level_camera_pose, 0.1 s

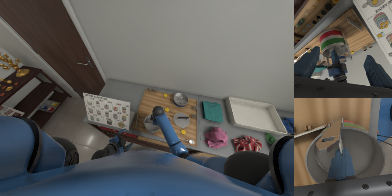R 73 829 288, -1 100 0, -15 0 -99, 2. L -134 698 142, 36 74 57, -47 -38 80, 94. Base. Camera 940, 0 84 55, 100 0 0
R518707322499600500485500401002 L466675285536574557453462580094 B500500500

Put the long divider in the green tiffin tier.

R518708322499600500485500401000
